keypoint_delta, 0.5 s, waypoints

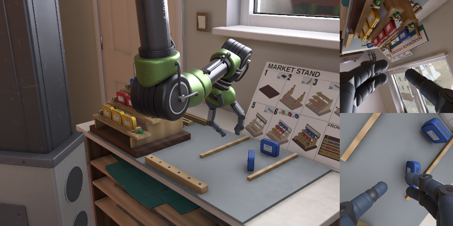R 172 432 1069, 27 96 4, 96 -27 -12, 26, tips 0 -22 146, 12 21 147, -12 21 147. L -426 245 1409, 92 38 -10, 26 -41 87, 25, tips 0 22 146, 12 -20 147, -12 -20 147. Base. Camera 1419, -1 33 94, 100 3 0

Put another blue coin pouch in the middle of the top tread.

R563537489491501482498500471t500500500i500501500m500500500 L501500500498502497501498505t500500500i500500500m500500500 B500500500
